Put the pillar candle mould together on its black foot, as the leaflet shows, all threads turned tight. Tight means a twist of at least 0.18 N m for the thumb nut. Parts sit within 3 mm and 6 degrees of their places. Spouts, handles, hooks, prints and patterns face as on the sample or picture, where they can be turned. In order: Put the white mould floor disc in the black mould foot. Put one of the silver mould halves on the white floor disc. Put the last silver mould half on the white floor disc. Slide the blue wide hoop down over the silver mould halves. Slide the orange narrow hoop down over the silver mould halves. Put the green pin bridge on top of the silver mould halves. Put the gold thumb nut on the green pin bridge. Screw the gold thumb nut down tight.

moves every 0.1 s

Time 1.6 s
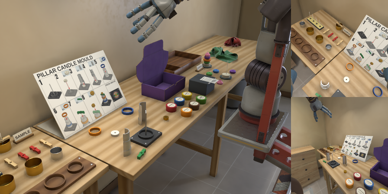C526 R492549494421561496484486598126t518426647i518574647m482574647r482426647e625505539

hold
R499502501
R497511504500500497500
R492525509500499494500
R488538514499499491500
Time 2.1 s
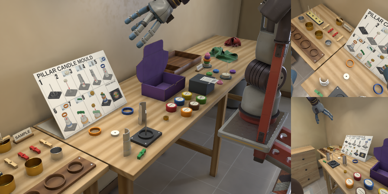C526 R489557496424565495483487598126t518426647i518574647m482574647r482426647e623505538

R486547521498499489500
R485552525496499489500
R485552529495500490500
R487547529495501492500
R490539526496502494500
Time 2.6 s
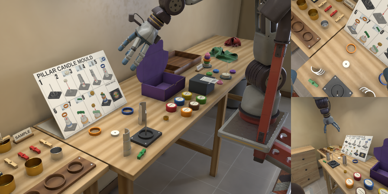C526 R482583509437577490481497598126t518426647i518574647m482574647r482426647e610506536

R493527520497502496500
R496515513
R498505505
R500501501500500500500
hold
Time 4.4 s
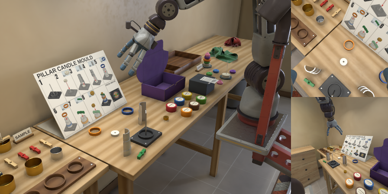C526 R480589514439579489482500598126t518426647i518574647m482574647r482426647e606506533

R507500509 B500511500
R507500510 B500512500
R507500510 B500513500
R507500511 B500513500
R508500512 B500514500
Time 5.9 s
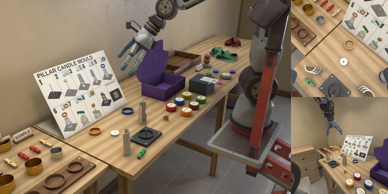C526 R480589514439579489482500598126t518426647i518574647m482574647r482426647e606505516

R510500515 B500518500
R510500514 B499518500
R511499514 B500517500
R510501514 B500517500
R510500514 B500517500
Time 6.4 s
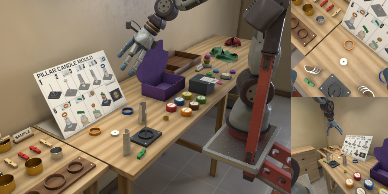C526 R480589514439579489482500598126t518426647i518574647m482574647r482426647e605505508

R510500514 B500517500
R509501514 B500517500
R510499513 B500516500
R509500513 B500516500
R509499512 B500515500
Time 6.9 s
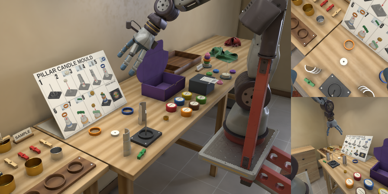C526 R480589514439579489482500598126t518426647i518574647m482574647r482426647e604505500

R508501512 B500515500
R508500511 B500514500
R508501511 B500514500
R508500510 B500513500
R507500510 B500512500
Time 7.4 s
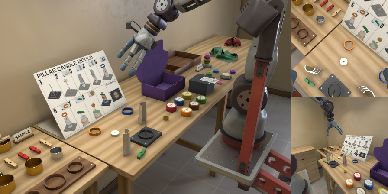C526 R480589513439579489482500598126t518426647i518574647m482574647r482426647e601505492

R506500509 B500511500
R506500509 B500510500
R506500508 B500510500
R505500507 B500509500
R504500506 B500508500
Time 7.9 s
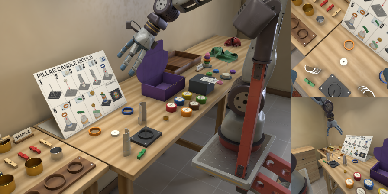C526 R480589513439579489482500598126t518426647i518574647m482574647r482426647e599505487

R504500506 B500507500
R503500505 B500506500
R503500504 B500505500
R502500503 B500504500
R502500502 B500503500
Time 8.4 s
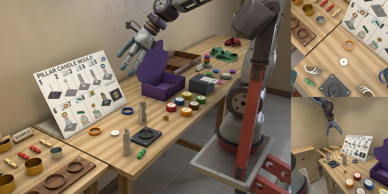C526 R480589513439579489482500598126t518426647i518574647m482574647r482426647e598505484

hold
R501500501
hold
hold
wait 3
R500499500e502504499
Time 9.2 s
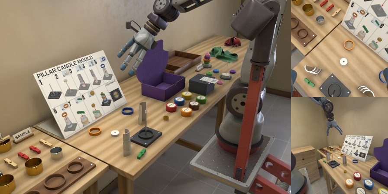C526 R480589513439579489482500598126t518426647i518574647m482574647r482426647e598505484

Re503506499
Re503508499
Re503508499
Re503510499
Re504511499
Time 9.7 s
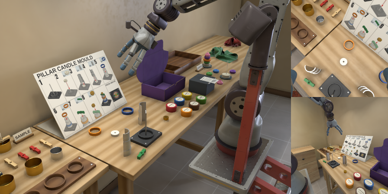C526 R480588513439579489482500598126t518426647i518574647m482574647r482426647e599509483

Re504513499
Re504514499
Re504516499
R500499500e504517498
Re504518499
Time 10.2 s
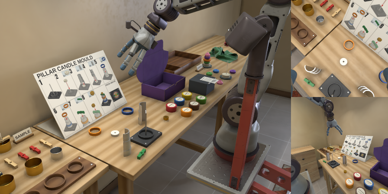C526 R480589513439579489482500598126t518426647i518574647m482574647r482426647e602517482

Re504519499
Re503521499
R499499500e503522499
Re503522499
Re502522499
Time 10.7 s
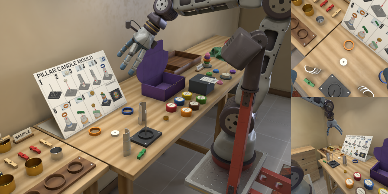C526 R480588513439579489482500598126t518426647i518574647m482574647r482426647e603528482

Re502522499
Re501522500
Re500522500
Re500522500
Re499522500
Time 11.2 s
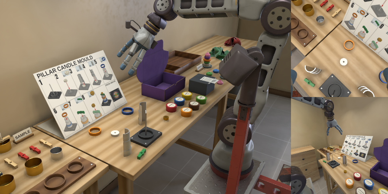C526 R480588513439579489482500598126t518426647i518574647m482574647r482426647e604540482

R499500500e499521500
Re498520500
Re498520500
Re498520500
Re497520500
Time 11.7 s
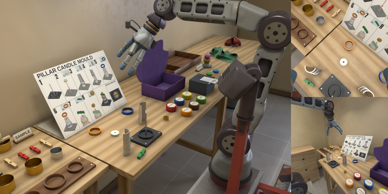C526 R480588513439579489482500598126t518426647i518574647m482574647r482426647e603551482

Re497520501
Re497520501
Re496520501
Re496520501
Re495520501
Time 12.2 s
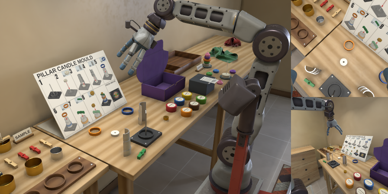C526 R480588513439579489482500598126t518426647i518574647m482574647r482426647e601562482

Re495520501
Re494520502
Re494520502
Re493520502
Re493519502
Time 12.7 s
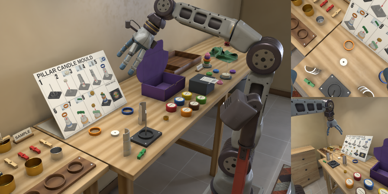C526 R480588513439579489482500598126t518426647i518574647m482574647r482426647e598572483

R499501500e494516502
Re495513501
Re496511501
Re496510501
Re497509501
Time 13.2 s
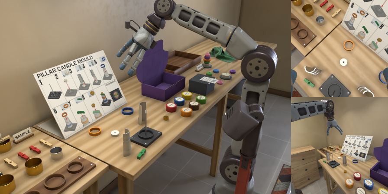C526 R480589513439579489482500598126t518426647i518574647m482574647r482426647e595579484

hold
R500501500e498506501
Re498506500
hold
hold
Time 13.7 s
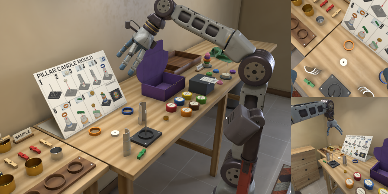C526 R480589513439579489482500598126t518426647i518574647m482574647r482426647e594582485

hold
hold
R499506500500501500500t500503500i500498500m500498500r500502500
R496513501500503500500t500506500i500494500m500494500r500506500
R492523501500507500500t500509500i500491500m500491500r500509500
R488532502500512500500t500510500i500490500m500490500r500510500
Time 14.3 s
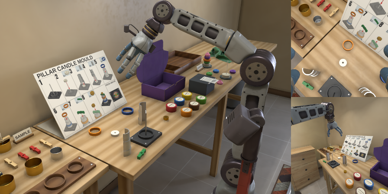C526 R478594514439579492487500599119t518432647i518567647m482567647r482433647e596582484

R486537502500515500500t500509500i500490500m500490500r500510500
R486539502500517500500t500507500i500490500m500490500r500510500
R486538501500517500500t500505500i500489500m500489500r500511500
R486538501500517501500t500505500i500489500m500489500r500511500
R487539501500517500500t500506500i500489500m500489500r500511500
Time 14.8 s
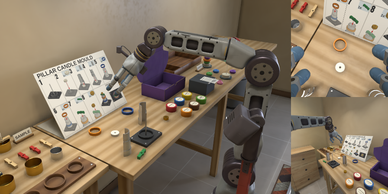C526 R470614515439579510517500599091t518444647i518551647m482551647r482449647e598582483

R488541501500517500500t500507500i500489500m500489500r500511500
R488545501500516500500t500508500i500489500m500489500r500511500
R489548501500513500500t500508500i500489500m500489500r500511500
R491551501500507500500t500509500i500495500m500495500r500505500
R494550501t500509500i500496500m500496500r500504500
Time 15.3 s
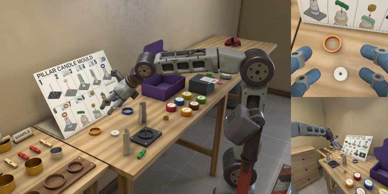C526 R464638516444579525541500591064t518457647i518536647m482536647r482464647e592582485

R497547501t500509500
R499541501t500505500
R500529500t500502499i500495499m500495499r500505499
R500518500t500502500i500499500m500499500r500501500
R500508499
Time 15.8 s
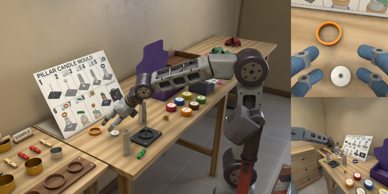C526 R463656517443579525541500591052t518465647i518533647m482533647r482467647e588582486

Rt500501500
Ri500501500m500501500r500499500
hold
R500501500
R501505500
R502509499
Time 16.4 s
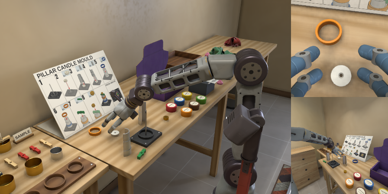C526 R463658516444579525541500591052t518466647i518534647m482534647r482466647e588582486

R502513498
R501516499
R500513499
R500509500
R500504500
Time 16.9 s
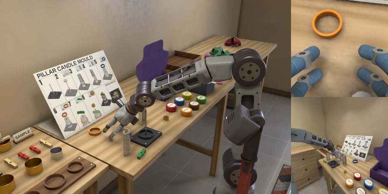C526 R464665516444579525541500591052t518466647i518534647m482534647r482466647e586582486

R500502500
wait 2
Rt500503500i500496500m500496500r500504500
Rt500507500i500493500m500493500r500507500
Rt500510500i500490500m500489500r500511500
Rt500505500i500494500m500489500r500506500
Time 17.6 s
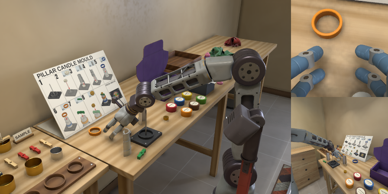C526 R464665516444579525541500591040t518472647i518528647m482529647r482472647e586582486

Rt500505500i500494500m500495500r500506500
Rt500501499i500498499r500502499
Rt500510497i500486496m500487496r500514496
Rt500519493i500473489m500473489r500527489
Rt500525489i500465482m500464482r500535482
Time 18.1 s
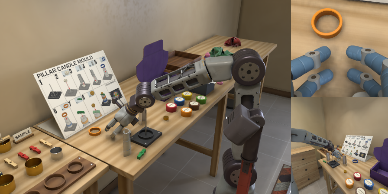C526 R464665516444579525541500591011t518485643i518512643m482513643r482488643e586582486

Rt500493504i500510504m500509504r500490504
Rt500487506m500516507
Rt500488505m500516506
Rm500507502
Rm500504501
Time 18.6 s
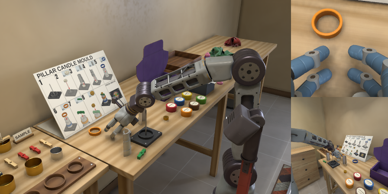C526 R464665516444579525541500591026t518479647i518521647m482520646r482480646e586582486

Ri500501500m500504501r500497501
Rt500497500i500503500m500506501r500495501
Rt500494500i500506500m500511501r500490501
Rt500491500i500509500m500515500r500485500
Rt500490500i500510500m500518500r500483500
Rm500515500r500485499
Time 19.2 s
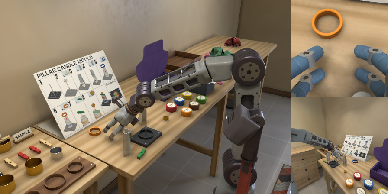C526 R464665516444579525541500591044t518469647i518530647m482533646r482467647e586582486

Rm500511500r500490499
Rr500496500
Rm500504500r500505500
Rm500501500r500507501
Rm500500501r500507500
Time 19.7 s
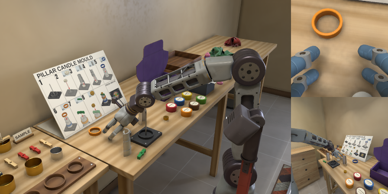C526 R464665516444579525541500591052t518466647i518533647m482541646r482462646e586582486

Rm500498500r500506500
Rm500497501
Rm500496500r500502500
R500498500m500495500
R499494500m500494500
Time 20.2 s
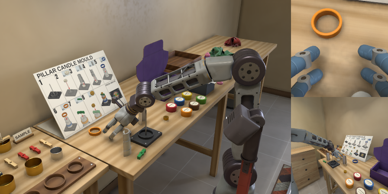C526 R464665516444579525541500591052t518466647i518533647m482538646r482467647e586582486

R499487500r500499500
R500480500
R501479500
R500483500
R500491500
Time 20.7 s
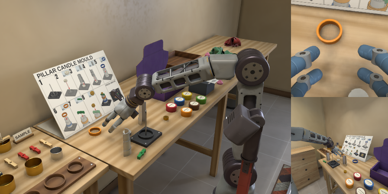C526 R464657516444579525541500591052t518466647i518533647m482534647r482466646e589582485

R500496500
hold
hold
hold
R502500501499501499500
R505500502498502497500
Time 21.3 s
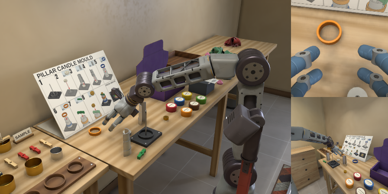C526 R465655516445580525542501591052t518466647i518533647m482534647r482466646e590582485

R509500502497504494500
R512501503495506492500
R514501504494508490500
R514501504493508489500
R514500503493508489500
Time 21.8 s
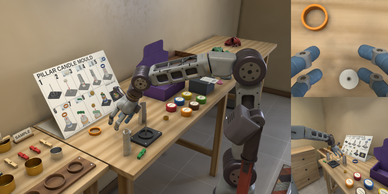C526 R472656518462590522552501585052t518466647i518533647m482534647r482466646e587582486

R513500503494507490500
R510501503496505493500
R507501503498503496500
R504501501
hold
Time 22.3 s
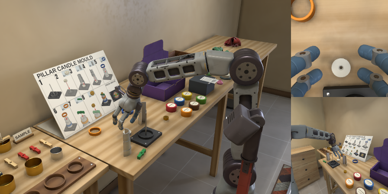C526 R476656519471594520558501581052t518466647i518533647m482534647r482466646e585583487

R500500500500500499500
hold
hold
R500506500
R500512499
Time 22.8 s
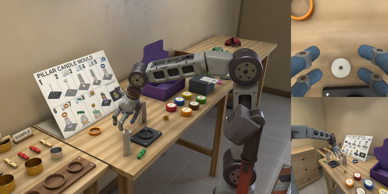C526 R476657519472594520558500581052t518466647i518533647m482534647r482466646e585583487

R500518499
R500521500
R500518500
R500511500
R500505500
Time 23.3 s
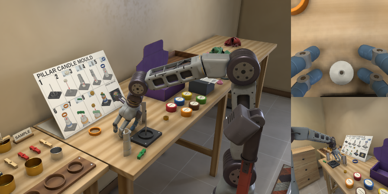C526 R476666519472594520558500581052t518466647i518533647m482534647r482466646e583583487

hold
hold
Rt500504500i500496500m500497500r500503500
Rt500508500i500493500m500493500r500507500
Rt500510500i500490500m500490500r500510500
Rt500506500i500494500m500490500r500510500
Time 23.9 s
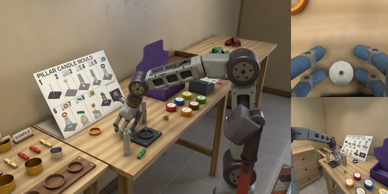C526 R476666519472594520558500581036t518474647i518526647m482527646r482473647e583583487

Rt500505500i500494500m500495500r500505500
Rt500501500i500499500m500499500r500501500
Rt500507498i500490497m500490497r500510497
Rt500514495i500480493m500480493r500520493
Rt500518492i500475489m500473489r500527489
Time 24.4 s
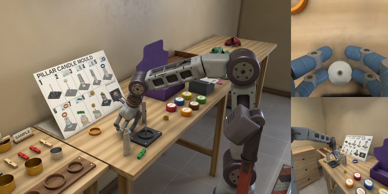C526 R476666519472594520558500581008t518487644i518510643m482524646r482477646e583583487

Rt500495502i500507503m500498501r500502501
Rm500498501
Ri500516506m500497501r500502501
Rm500496500r500504500
R500498500m500495500
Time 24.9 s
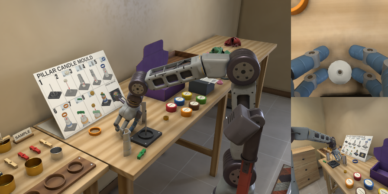C526 R476666519472594520558500581026t518479647i518521647m482524647r482476647e583583487

R500493500r500505499
R500482500m500494499
R500470500
R500459500m500493498r500506498
R500453500r500507498
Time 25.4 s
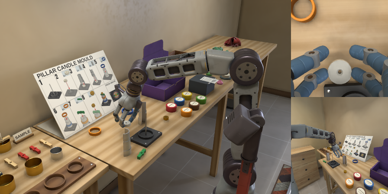C526 R476651519472594520558500582027t518478647i518522647m482524648r482476647e585583486

R505451499500499500500m500492498
R513453496500498500500r500508498
R522460492500493501500m500492497
R530470489500488501500
R534480487500485500500m500491497r500509497
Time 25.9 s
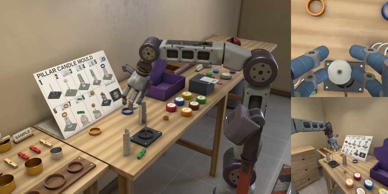C526 R485632516469594517550501587027t518478647i518522647m482524647r482476647e596582484

R534487487500486500500m500491497r500510497
R527496490500490500500
R515505495m500490497r500510497
R505509498r500511497
hold
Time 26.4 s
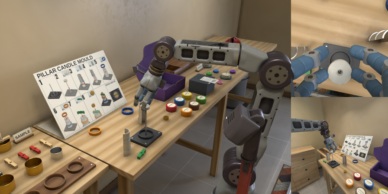C526 R497631512467593512536501593027t518478647i518522647m482524647r482476647e608583481

Rm500489497
Rr500512497
Rr500512496
R501501500m500488497
R502503499499500499500m500488496r500513496
R502505499m500487496
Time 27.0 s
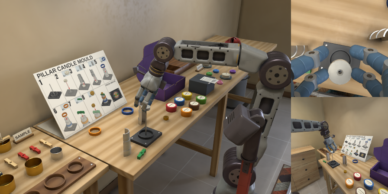C526 R497632511468594511536501593027t518478647i518522647m482524647r482477647e608583481

R501507499r500513496
R501510499
R500514499m500486496
R500520500r500514496
R500525500
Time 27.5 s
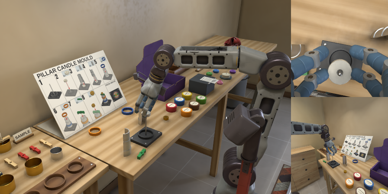C526 R497640511468594511536501593027t518478647i518522647m482524647r482477647e609583481

R500528500m500485496
R500529500
R500529500m500485495r500515495
R500528500m500484495
R501523500
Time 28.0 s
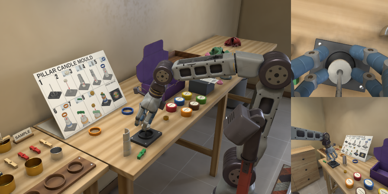C526 R497655511468594511536501593027t518478647i518522647m482523647r482477647e608583481

R501517500r500516495
R500512500m500483495
R500509500
R500506500r500517495
R500503500m500483494
